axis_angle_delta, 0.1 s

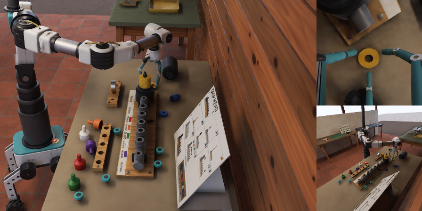R 647 -248 28, -1 0 -100, -15 99 0, 70, tips 0 -41 199, 36 21 199, -36 21 199. Base. Camera 132 -1836 1024, 27 78 -56, 95 -31 2

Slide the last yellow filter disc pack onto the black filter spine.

position: 0.0 0.0 -1.3; rotation: 0.39 -0.92 0.02 0.1; gripper: 7.1; thumb: 0.0 0.0 0.0; index: 0.0 0.0 0.0; middle: 0.0 0.0 0.0
base: 0.0 0.0 0.0
